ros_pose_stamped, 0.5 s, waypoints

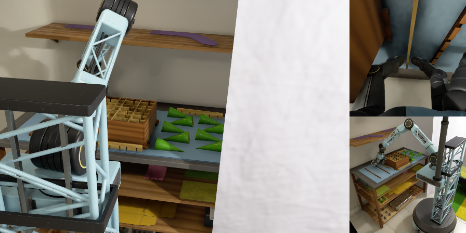R 883 152 42, 40 -3 -92, 2 100 -3, 15, tips 0 -20 176, 30 125 157, 0 18 178, -30 125 157. Base. Camera -720 -345 781, 90 7 -43, 9 -99 4
pose: {position: {x: 0.8826, y: 0.1518, z: 0.0422}, orientation: {x: 0.007, y: 0.979, z: -0.016, w: 0.204}}
gripper: {position: 0.0152}
thumb: {thumb_x: 0.0000, thumb_y: -0.0204, thumb_z: 0.1758}
index: {index_x: 0.0303, index_y: 0.1249, index_z: 0.1568}
middle: {middle_x: 0.0000, middle_y: 0.0182, middle_z: 0.1781}
ring: {ring_x: -0.0303, ring_y: 0.1250, ring_z: 0.1566}
base: {forward: 0.0000, left: 0.0000, turn_left: 0.000}

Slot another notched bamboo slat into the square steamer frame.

pose: {position: {x: 0.8830, y: 0.1510, z: 0.0423}, orientation: {x: 0.007, y: 0.979, z: -0.016, w: 0.204}}
gripper: {position: 0.0026}
thumb: {thumb_x: 0.0000, thumb_y: -0.0134, thumb_z: 0.1758}
index: {index_x: 0.0303, index_y: 0.1249, index_z: 0.1570}
middle: {middle_x: 0.0000, middle_y: 0.0111, middle_z: 0.1781}
ring: {ring_x: -0.0303, ring_y: 0.1253, ring_z: 0.1561}
base: {forward: 0.0001, left: 0.0000, turn_left: 0.000}
